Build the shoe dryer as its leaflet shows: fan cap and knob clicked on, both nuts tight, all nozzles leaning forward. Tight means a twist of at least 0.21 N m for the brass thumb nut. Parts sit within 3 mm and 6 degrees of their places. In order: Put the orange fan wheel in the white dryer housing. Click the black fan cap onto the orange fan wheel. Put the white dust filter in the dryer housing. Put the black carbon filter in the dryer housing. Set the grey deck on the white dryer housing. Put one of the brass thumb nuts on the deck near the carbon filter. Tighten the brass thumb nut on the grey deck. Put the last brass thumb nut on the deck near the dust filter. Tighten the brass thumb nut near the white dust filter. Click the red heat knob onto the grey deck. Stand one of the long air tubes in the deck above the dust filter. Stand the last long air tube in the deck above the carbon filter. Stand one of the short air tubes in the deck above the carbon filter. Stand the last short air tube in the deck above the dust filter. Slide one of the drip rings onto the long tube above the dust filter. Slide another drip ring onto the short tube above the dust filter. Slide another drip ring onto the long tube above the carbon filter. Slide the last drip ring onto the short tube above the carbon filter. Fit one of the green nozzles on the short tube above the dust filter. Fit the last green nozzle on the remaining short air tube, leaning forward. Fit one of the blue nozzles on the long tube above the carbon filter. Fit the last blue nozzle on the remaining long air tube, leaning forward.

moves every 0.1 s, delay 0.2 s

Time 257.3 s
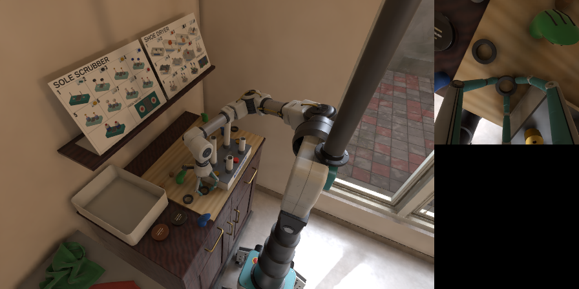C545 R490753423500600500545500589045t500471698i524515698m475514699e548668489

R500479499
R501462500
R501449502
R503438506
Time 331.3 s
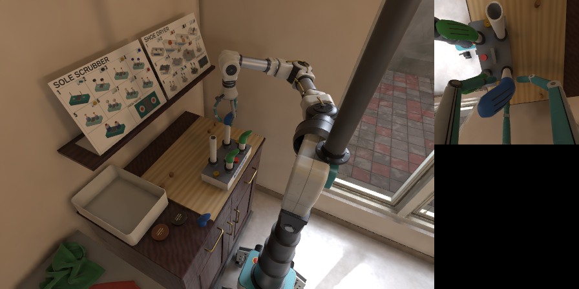C545 R519693485500600501461499592059t500464699i531518699m469518699e602641508

R500485499
R504475496
R510468492
R517463488
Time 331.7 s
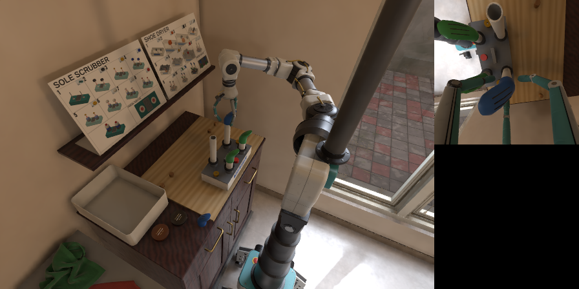C545 R519690485500600501461499592061t500463699i532518699m468518700e601640508

R522460485
R519464474501500499500
R512477457502501498500
R500495442503501497500
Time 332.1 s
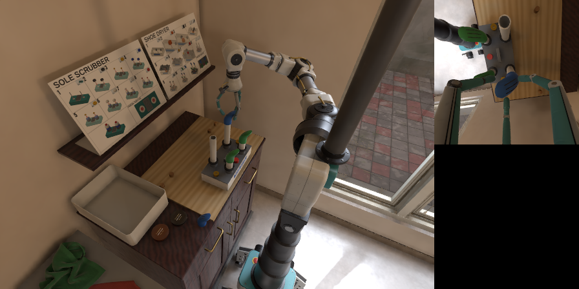C545 R524679482500600501461499592061t500463699i532519699m468518700e602637508

R490513435504501496500
R483525434503500496500
R480530435503500497500
R479532436503500497500
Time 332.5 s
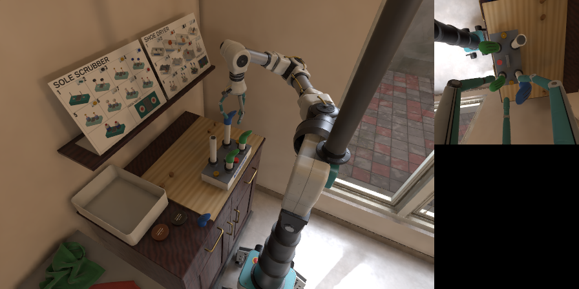C545 R526675465503600505462497592061t500463699i532519699m468518700e590636507

R479533437503500498500
R479533437503500498500
R478533437502501498500
R479534437502501498500
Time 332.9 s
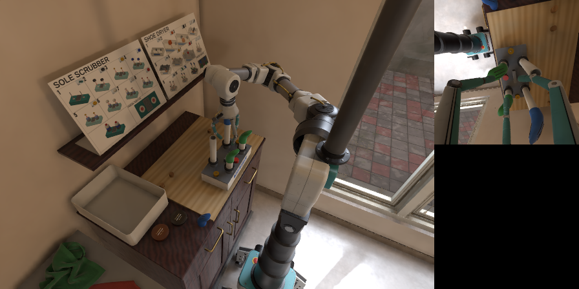C545 R517689440507599510461494592061t500463699i532519699m468518700e558642499

R479534437503500498500
R479534438503500498500e447458463
R479535438503500498500e449449459
R478536441502501498500
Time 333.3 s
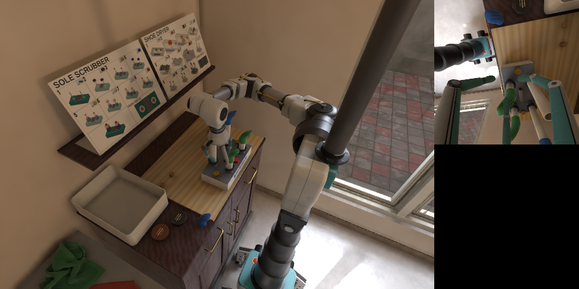C545 R511700420510599513462492592061t500463699i532519699m468518700e540648488

R480539440501500498500
R480539443501500498500
R482538447
R485535454500500499500
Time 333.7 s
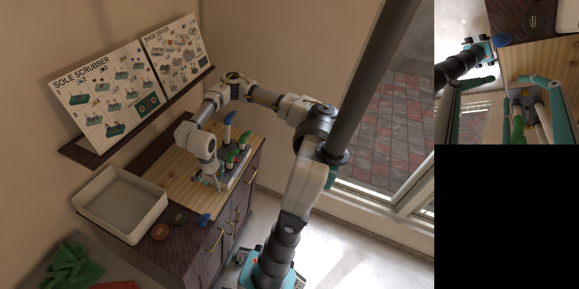C545 R502715396514597517461489592061t500463699i532519699m468518700e517640465

R489531462
R492526474500500500500
R496520485
R498513493
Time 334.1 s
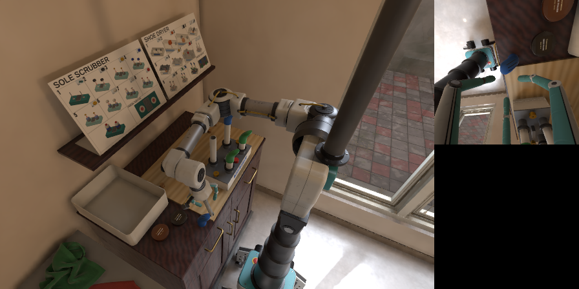C545 R497726382517597518461489592061t500463699i532519699m468518700e511646453

R500506497
hold
hold
hold
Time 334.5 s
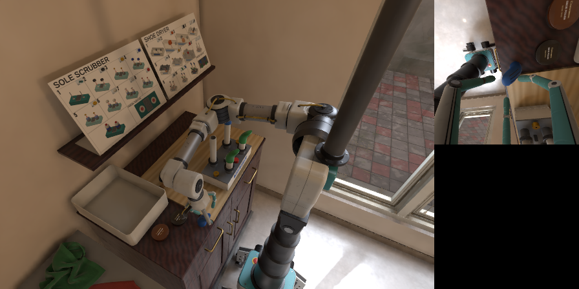C545 R496732378516597518461489592061t500463699i532519699m468518700e510649449

R500508498500501500500
R499517499
R494525501500501500500
R488528504
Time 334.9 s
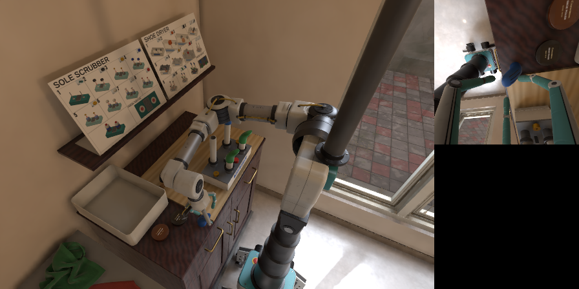C545 R496735378516597518462489592061t500463699i532519699m468518700e510651449

R485530506
R484530506
R488527504
R493523502t500502500i498498500m503498499
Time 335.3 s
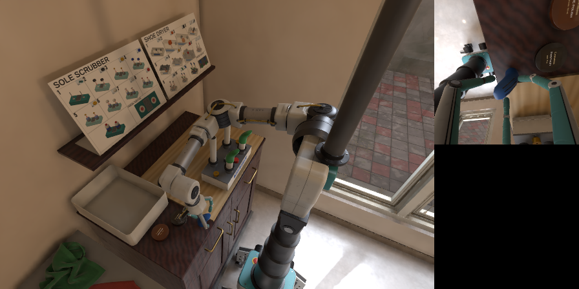C545 R491746380517597518463490592061t500463699i532519699m468518700e510656448

R497517500t500508500i493496500m508496499
R500512499t500512500i490494500m511494500
R501506499t500512500i490494500m510494500
Rt500503499i496498499m504498499
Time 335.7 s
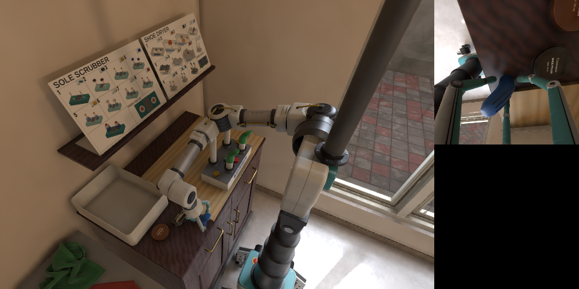C545 R489753381517597518462490592049t500469699i527516699m474515699e511659447

R500500499t500511497i485491495m514492495
Rt500521493i473484489m527485489
Rt500527491i466481486m533481486
Ri467481486
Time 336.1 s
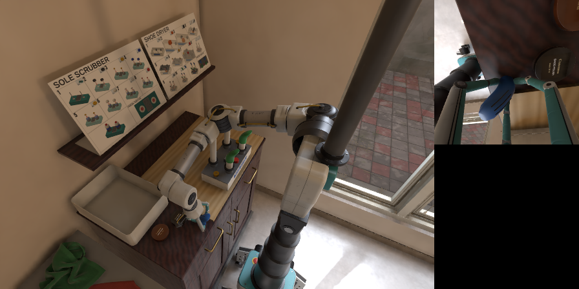C545 R489754381516597518462490592035t500476699i521512699m480512698e511660447

Rm531482487
Rt500524492i468480486
hold
hold
R501500499
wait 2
R500491499
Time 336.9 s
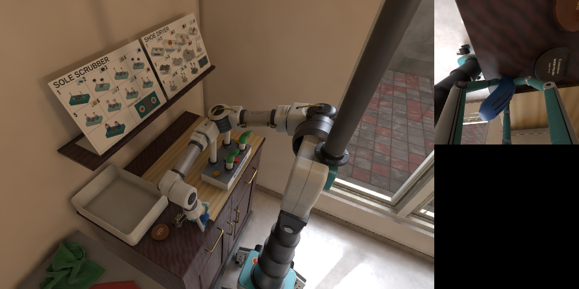C545 R489754381516597518462490592033t500477698i520512698m481511698e511660447

R500480500
R500466508i468479486
R503456519500501501500
R505450531499501501500
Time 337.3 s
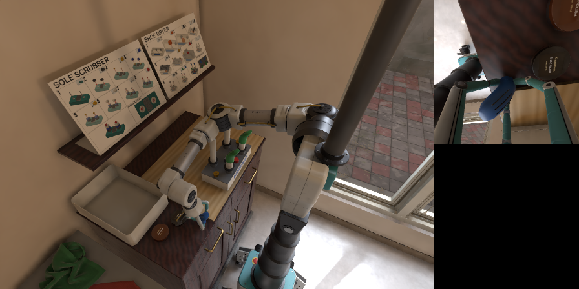C545 R489750381516597518462490592033t500477698i520512699m481511698e511659448

R508448538
R509449543499501500500
R509449544
R509449544500502500500
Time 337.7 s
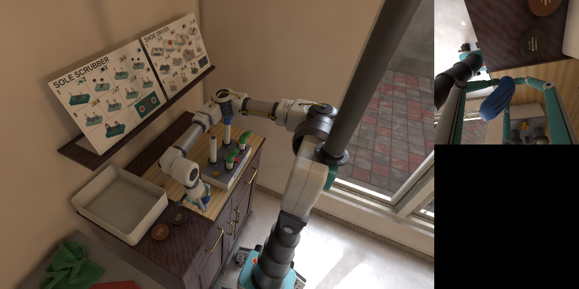C545 R491730395515598516464490593033t500477698i520512699m481511698e517646463

R509450545500502500500
R510450545500502501500
R510451546
R510451545499501500500
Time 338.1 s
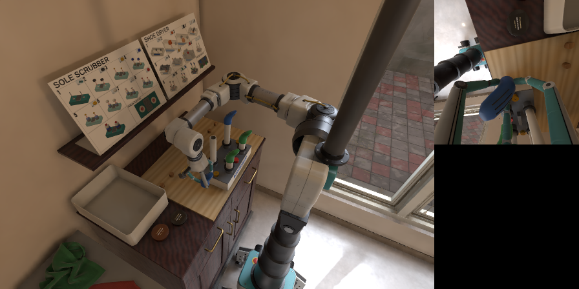C545 R494712412514598515466491593032t500477698i520512699m481511698e528635478

R510451545499501500500e540469530
R510452546e543461527
R510453547500501500500
R510460546500501500500
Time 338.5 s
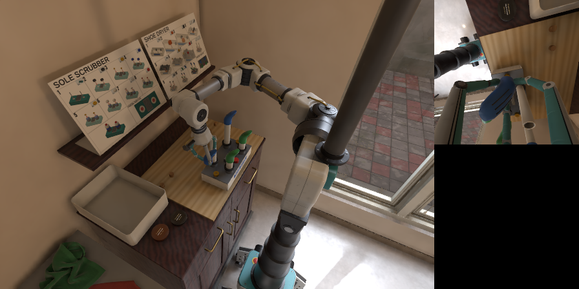C545 R497697427513598513467492594032t500477698i520512699m481511698e538628487

R509469545500502500500e543480520
R508482541500501500500e538484516
R507493533500501500500
R504502521
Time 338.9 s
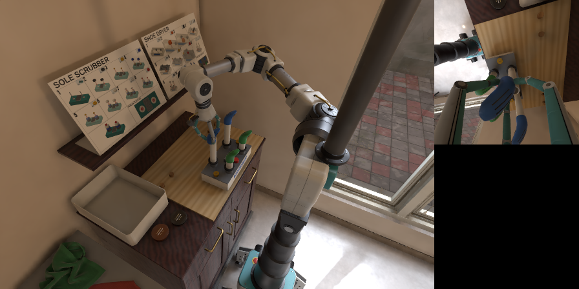C545 R500683444513598512468492595032t500477698i520512699m481511698e554618495

R501507510
R500506502
Ri468479485m530482487
R501500498
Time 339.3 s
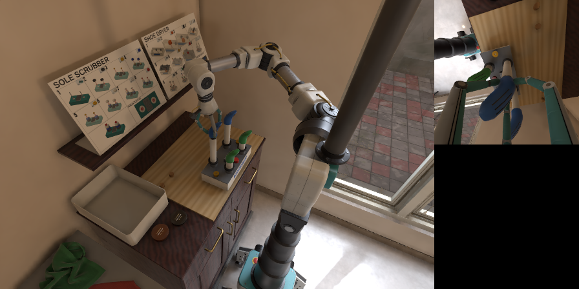C545 R501684452513599512469493595032t500477698i520512699m481511698e561616498

hold
hold
hold
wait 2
R500498498
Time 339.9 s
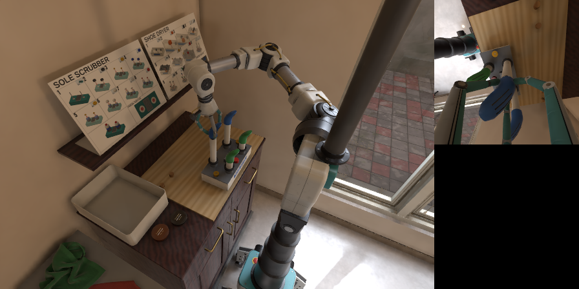C545 R501685452513598512469493595032t500477698i521512698m481511698e561617499

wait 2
R501500498500501501500
R501502498499502502500
R501503498498503502500
R500503498499503502500
R500503498499503501500
R500504498
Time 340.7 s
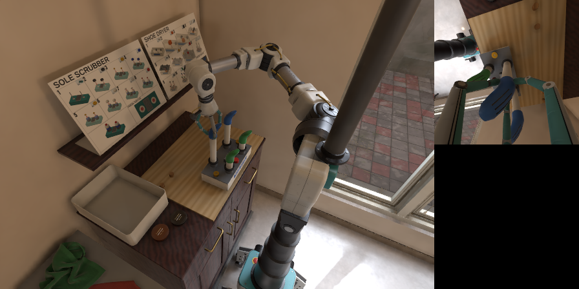C545 R501686452511599511471493595032t500477698i521512698m481511698e562617499

R501505498
R501505498
R501505498
R500505498
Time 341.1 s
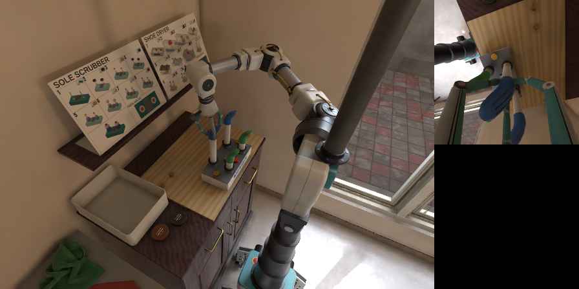C545 R501687452511599509474494596032t500477698i521512698m481511698e563618500

R500505498
R501505498
R501505498
R501505498
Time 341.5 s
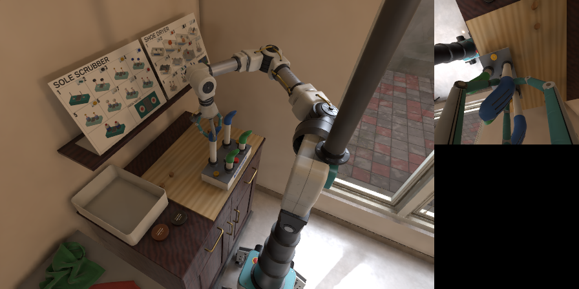C545 R501690452511599509474494596032t500477698i521512698m481511698e563619500

R500505499
R500505499i467478485m529481487
hold
R500502498
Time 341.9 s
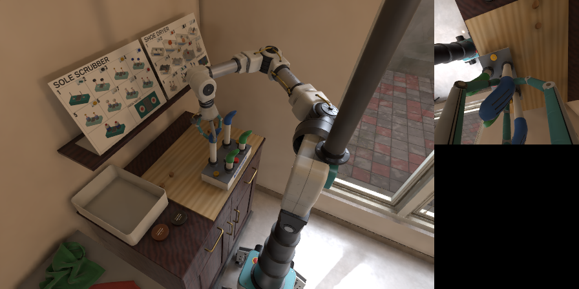C545 R501692452511599509474494596032t500477698i521512698m481511698e563620500

R500499498
hold
hold
hold
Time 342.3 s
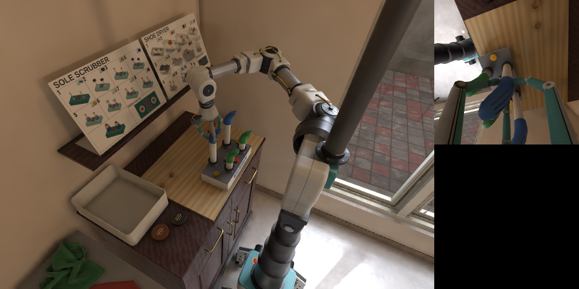C545 R501692452511599509474494596032t500477698i520511698m481511698e563621500

R501499498
hold
Rt500512497i483488494m515491495
R500500498t500500499i500500501m500500501
Rt500499500i501500500m499500500
Rt500499500i501501500m499501500
R501500499t500499500i501501499m499501499
Rt500498500i502501500m498501500
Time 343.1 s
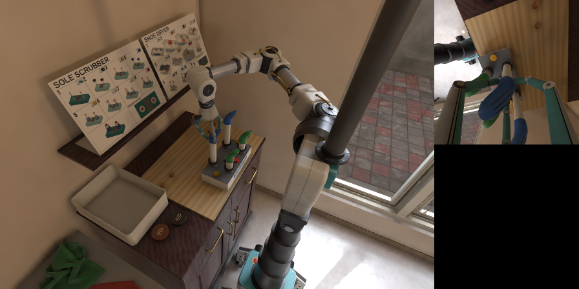C545 R501693452511599509474494596037t500475698i522513699m479512699e562621500

Rt500491500i508504500m491505500
Rt500490501i509505501m490506501
R500499498
R500498498t500497501
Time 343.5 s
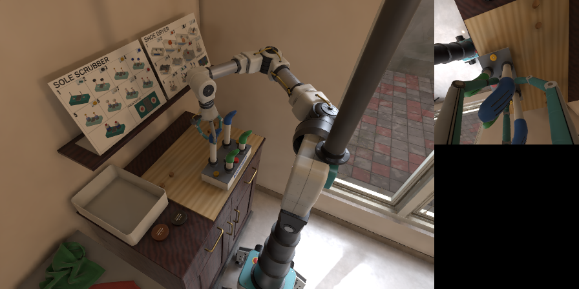C545 R501693452511599509474494596045t500471698i525514699m476514699e563621500

R500491498
R501482498
R506473495t500499500
R513468491m499500500
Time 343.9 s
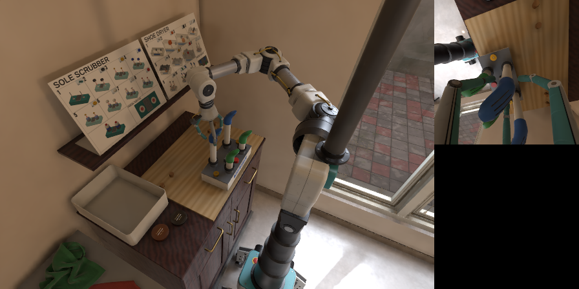C545 R501692452511599509474494596060t500463699i532518700m468518699e563621500

R520463488
R524460487
R531457487499500501500
R540456489498500502500e534485507
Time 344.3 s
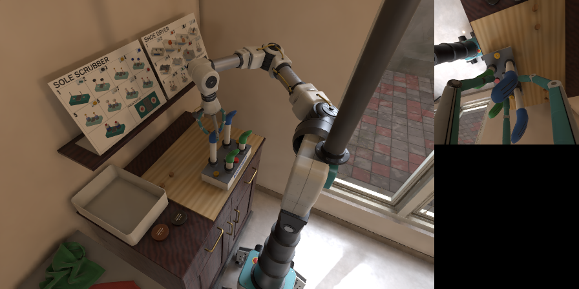C545 R506680449510599509474494596061t500463699i532518700m468518699e566615500

R549460493496500504500e548490510
R555465496495500505500
R552474498495500505500
R544480499495500504500
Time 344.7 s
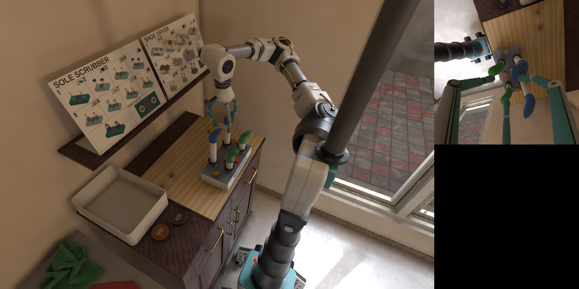C545 R518666446507600507474495596061t500462699i532518700m468518699e575611502

R531488499496500503500
R520495499
R510499498
hold
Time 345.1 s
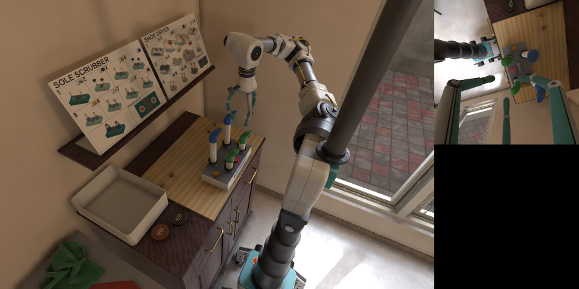C545 R535659446500600500474500596061t500462699i532518700m468518699e594613505

hold
R500499498500500500500
R501499498
hold
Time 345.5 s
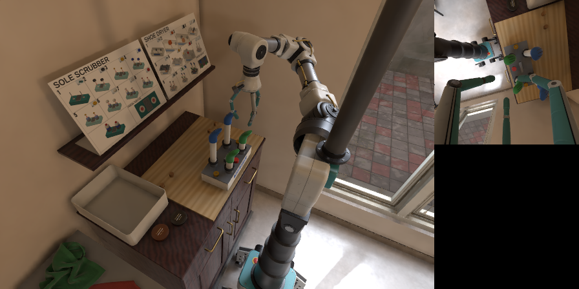C545 R536659446500600500474500596061t500462699i532518700m468518699e595614505

hold
hold
hold
hold
